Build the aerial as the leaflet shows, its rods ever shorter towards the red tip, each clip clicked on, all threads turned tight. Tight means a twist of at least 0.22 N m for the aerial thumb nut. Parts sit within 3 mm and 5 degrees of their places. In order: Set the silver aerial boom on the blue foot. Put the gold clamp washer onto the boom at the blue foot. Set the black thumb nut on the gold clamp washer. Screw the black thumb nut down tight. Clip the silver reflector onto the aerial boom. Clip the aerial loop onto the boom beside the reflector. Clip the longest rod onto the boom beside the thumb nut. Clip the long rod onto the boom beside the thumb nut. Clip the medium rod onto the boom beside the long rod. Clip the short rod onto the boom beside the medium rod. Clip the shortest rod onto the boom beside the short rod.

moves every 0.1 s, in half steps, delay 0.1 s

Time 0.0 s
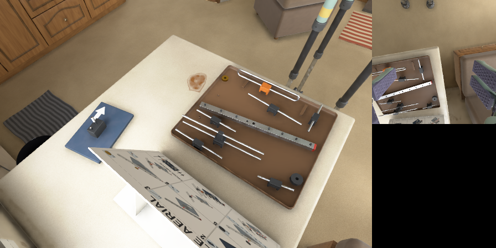C558 R637594364500600500568500426120e717563392

hold
R492504499500496500500
R480510498500488500460
R464520494500478500460
R451528492500468500460e470496464
R441534491500462500460e461502453
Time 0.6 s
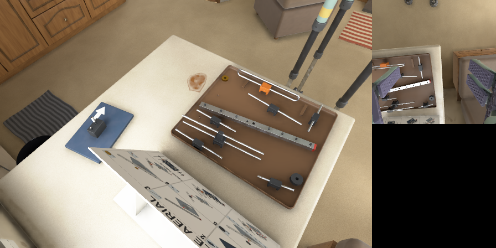C558 R632597363500600500576500435107e715561391

R439536491500462500460
R439534489498462500460e458494461
R439534491498460502460e455506455
R439536491500460502463e456504459
R439536491500460502500e452500462
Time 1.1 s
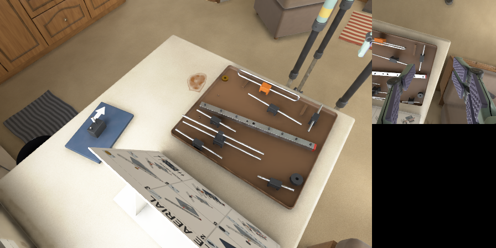C558 R616606361500600500594500465062e704560379

R439534491498462500500e449514456
R437536491500460502500e447514458
R439536489500462502500e448506466
R441534489498462502500e448516464
R439534491498460500500e444524461
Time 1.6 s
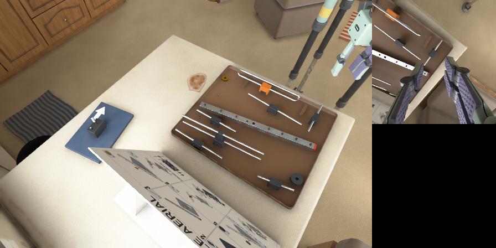C558 R599615358500600500600500500038e690562369

R439536491500460500500
R439534491500462502500
R439534491498462502500
R439534491498460502500e444516477
R439534489500460502500e443534473
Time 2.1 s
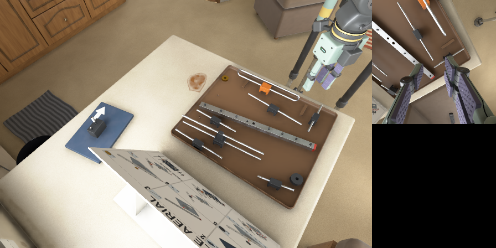C558 R583625356501600500594499535038e675565361

R439536491500462502500e442534475
R439536491500462500500
R439536491498460502500
R439536491500460502500
R439536491500462502500
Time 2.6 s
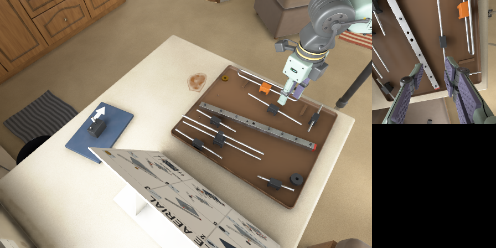C558 R567634353500600500576500566038e659571356

R437538491500462500500
R443538491498464500500
R451536492498468502500
R462536494498476502500
R474540497500484502500
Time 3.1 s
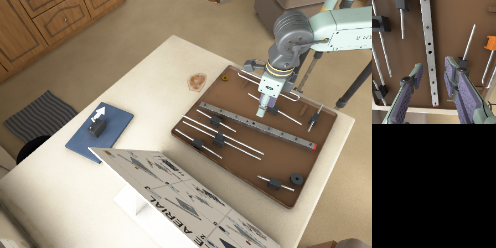C558 R552644351500600500551500586038e643574354

R486532498500492502500
hold
hold
R502498500500500500500
hold
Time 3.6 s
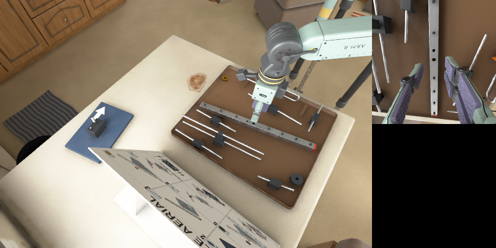C558 R550649351500600500546500589038e640577354

R500504500
R500520500
R500538500500498500500
R500554500
R500560498
R500552500
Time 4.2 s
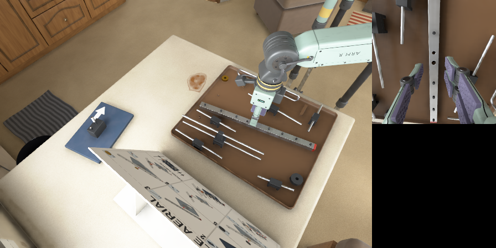C558 R550656351500600500546500589038e639581353

R500540500
R500520500
hold
hold
R500500500500500500471
hold
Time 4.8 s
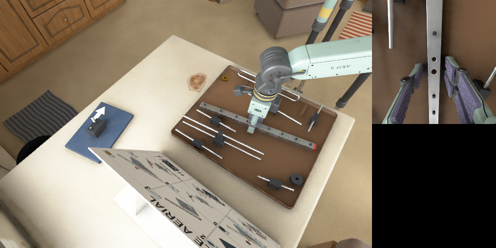C558 R550665350500600500546500589038e639585353

hold
hold
hold
hold
hold
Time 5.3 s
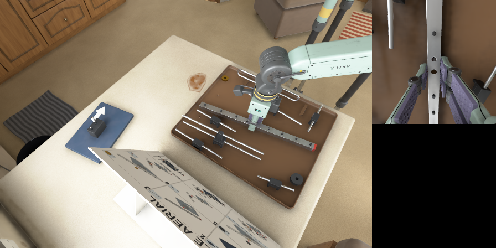C558 R550665350500600500546500589020e639585353

hold
hold
hold
R500476500
R497452506
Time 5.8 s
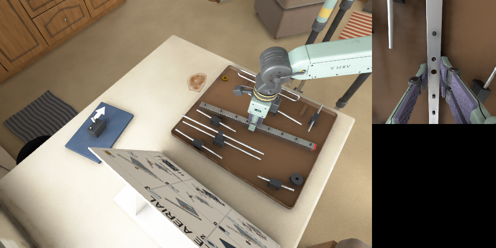C558 R550665350500600500546500589019e639585353

R484434530500494500500
R469430559500490500500
R457436580500488500500
R451442589500486500500
R451452595500484500500
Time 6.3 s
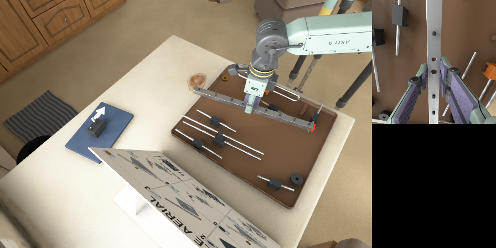C558 R545650361500600500540500592019e634577355

R451456595502484500500
R451456595502484500500
R451456593500484500500
R449458593500484500500
R451460593500484500500
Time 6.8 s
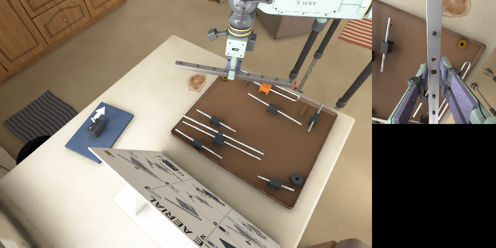C558 R532637386500600500526500597019e618569361

R449456595500484500500e433492537
R451458593500486502500e434506535
R461468574502488500500e448506530
R474476553502492500500
R487486527
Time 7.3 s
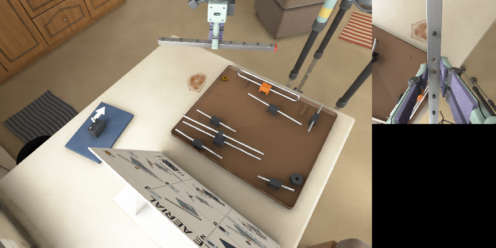C558 R520627409500600500513500599019e601567371

hold
hold
hold
hold
B500499501
B500497502
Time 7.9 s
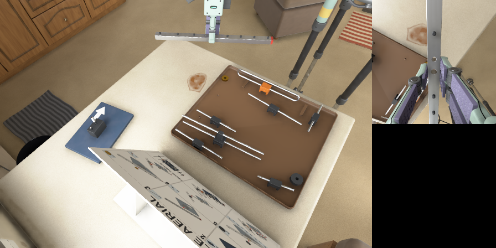C558 R518626412500600500512500599019e599567373

B500495503
B500493504
B501490506
B501488508
R498500500 B501486509
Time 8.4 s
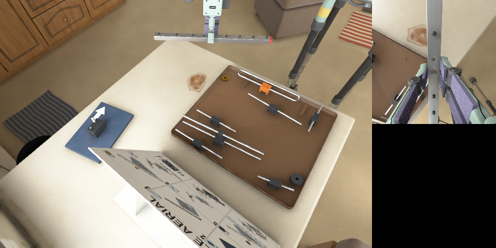C558 R517626412500600500510500599019e599567374

B501485510
B501483511
B501480512
B501478513
B501476515
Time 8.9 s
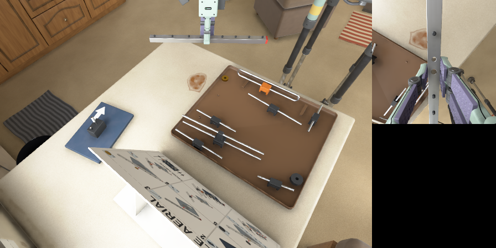C558 R513626411500600500507500600019e596567376

B502474517
B502473518
B502471519
B502470519
B502468520
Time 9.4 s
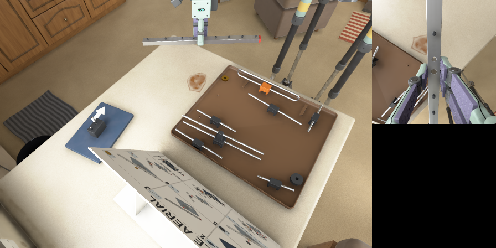C558 R508626410500600500500500600019e593567380

B502466521
B502465522
B503463524
B503462525
B503461525
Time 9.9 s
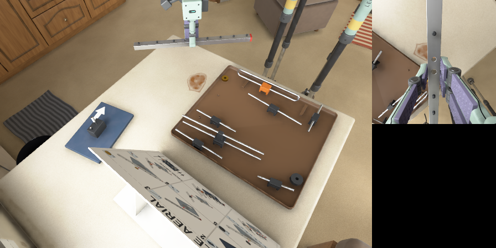C558 R501626408500600500493500600019e588567384

B503459526
B503459526
B503457527
B503457528
B503456529
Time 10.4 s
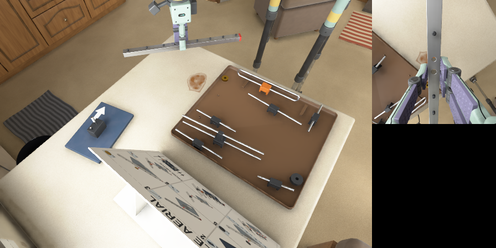C558 R492626404500600500483500599019e581567389

B504455529
B504453529
B504452530
B503453530
B503452531
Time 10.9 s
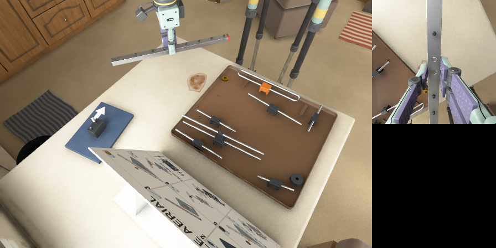C558 R483626399500600500473500596019e574567394

B504453530
B504452531
B504452531
B503452531
B503452530
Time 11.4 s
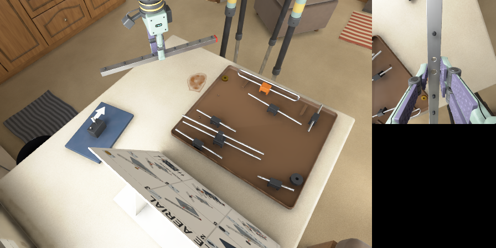C558 R475626393500600500462500592019e565567398

B504452530
B504452531
B504452531
B503452531
B503453529
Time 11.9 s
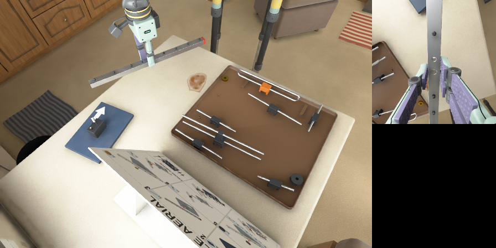C558 R467626386500600500452500588019e556567401

B503455528
B504455529
B504456528
B503457528
B503458527
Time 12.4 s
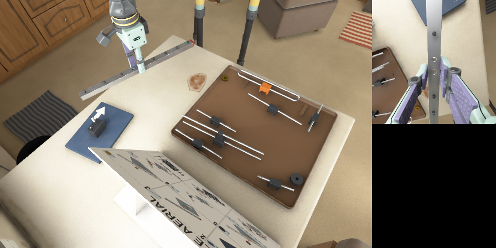C558 R460626379500600500443500582019e547567403

B503459527
B503459526
B503461525
B503463523
B502464523
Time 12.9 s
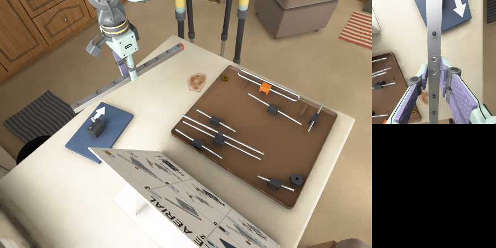C558 R455626372500600500435500576019e539567404

B502466522
B502467521
B502469520
B502469519
B502471518
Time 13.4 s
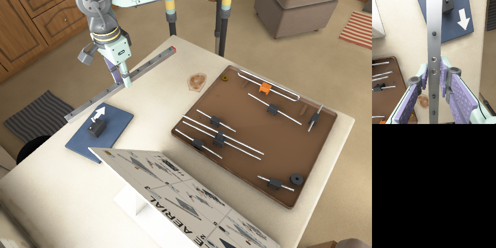C558 R451626365500600500429500571019e533567405

B502473517
B502476516
B501478515
B501480513
B501481512
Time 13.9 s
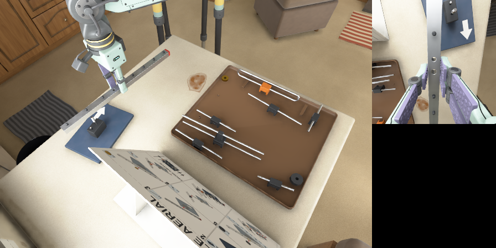C558 R449626360500600500425500566019e528567404

B501483511
B501485509
B501488508
B501489507
B500492505
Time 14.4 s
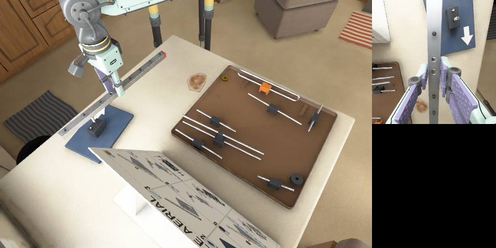C558 R447626357500600500423500564019e524567404

B500494503
B500496502
hold
R500500500500498500500
hold
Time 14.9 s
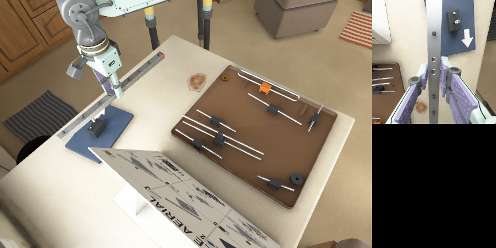C558 R446626356500600500422500563019e523567404

hold
hold
R481506494500496500500
R459514487500490500500
R432524480500484500500
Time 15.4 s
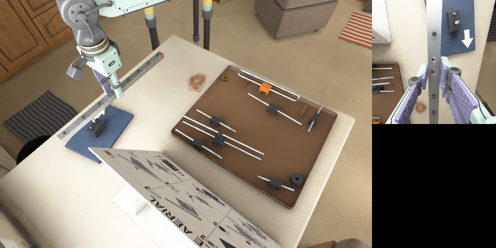C558 R445626356500600500421500561019e522567404

R416532476500480500500
R414536476498480500500
R422540477498480500500
R446540484498486502500
R471538491
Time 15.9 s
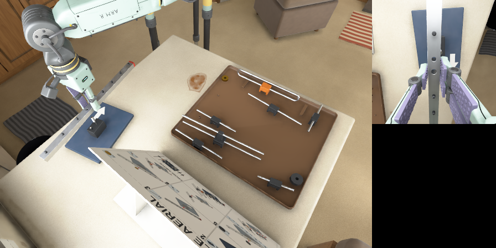C558 R426635350500600501412500547019e502572397

R490524497500498502500
hold
hold
hold
R506502505
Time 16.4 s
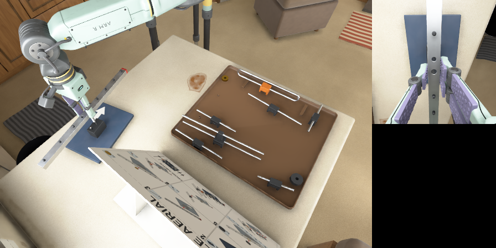C558 R422640349499600501410499544019e499575396

R509506511500498500500
R511508513
R509508513
R505506509
hold
